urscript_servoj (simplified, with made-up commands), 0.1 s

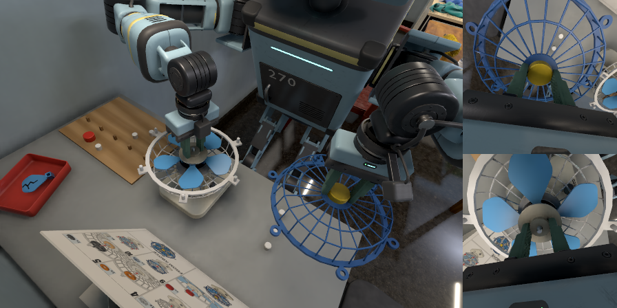R joints 127 31 -93 108 -84 89 1, 471 -108 179, 1 0 -100, -97 25 -1, 30. L joints 142 50 -96 114 109 -95 78, 448 222 271, 0 -1 -100, 24 -97 1, 38. Torso joints 381. Base. Camera 789 164 644, -59 -31 -75, -55 83 10
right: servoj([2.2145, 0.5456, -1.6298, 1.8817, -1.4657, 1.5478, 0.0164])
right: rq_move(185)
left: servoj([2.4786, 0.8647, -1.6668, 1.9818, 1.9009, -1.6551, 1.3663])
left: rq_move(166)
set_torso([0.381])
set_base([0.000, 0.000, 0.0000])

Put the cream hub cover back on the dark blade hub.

right: servoj([2.2154, 0.5459, -1.6292, 1.8821, -1.4655, 1.5478, 0.0169])
right: rq_move(255)
left: rq_move(255)
